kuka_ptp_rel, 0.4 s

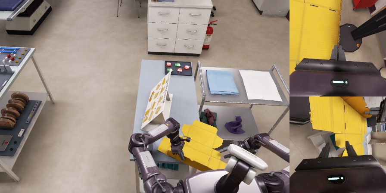R joints 56 68 -86 80 -47 43 -53, 452 -279 842, 4 79 -62, 36 56 74, 50. L joints 81 19 -104 74 -68 30 27, 435 10 869, -43 -35 -83, -83 52 20, 3. Torso joints 759. Base. Camera -213 333 2181, 68 -7 -73, -9 -100 1

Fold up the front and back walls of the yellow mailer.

R: PTP_REL {A1 0.06, A2 -0.62, A3 0.18, A4 -0.12, A5 0.06, A6 -0.39, A7 0.43}
L: GRIP(0.3)
